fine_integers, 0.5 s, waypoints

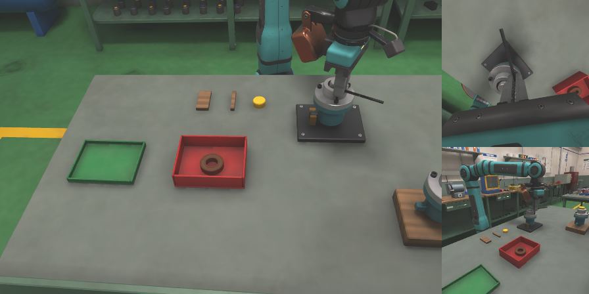R 512 155 138, 0 -1 -100, 92 -40 0, 4. Camera 1178 55 662, -67 -16 -73, -16 98 -7
51236,15539,13804,26228,17169,-80,425

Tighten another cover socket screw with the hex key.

51359,15494,14633,28905,12261,-207,38
